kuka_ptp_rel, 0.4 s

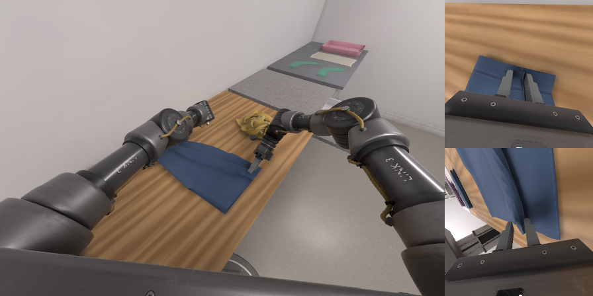R joints 89 8 -135 58 -38 69 -77, 520 -94 164, -59 45 -67, 54 -39 -74, 24. L joints 82 -7 -145 24 -81 13 0, 664 323 162, 2 63 -78, 82 -46 -35, 26. Torso joints 717. Base. Head 5 48. Camera 129 7 739, 67 6 -74, 9 -100 0

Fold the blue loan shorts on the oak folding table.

R: PTP_REL {A1 0.51, A2 -0.12, A3 -0.89, A4 -0.94, A5 0.13, A6 1.45, A7 -0.34}
L: PTP_REL {A1 2.04, A2 1.79, A3 4.14, A4 4.92, A5 -0.62, A6 -3.79, A7 2.15}
